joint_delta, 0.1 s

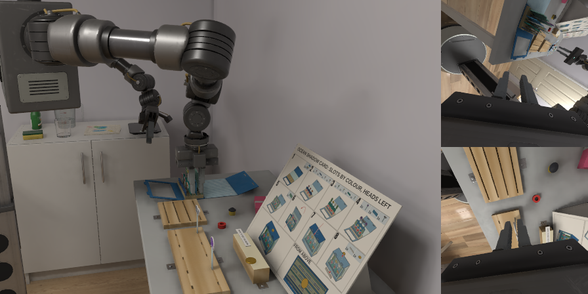R joints 91 51 -121 122 -63 -15 81, 396 -338 139, 0 0 -100, 97 -24 0, 13. L joints 77 45 -116 90 -29 42 -44, 444 191 140, -30 -77 -56, 4 -60 80, 24. Torso joints 876. Base. Camera -68 -1323 602, 46 84 -30, 88 -48 1

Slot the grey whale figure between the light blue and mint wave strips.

R478546489485522482436500 L499499499496501502498500 B500500500
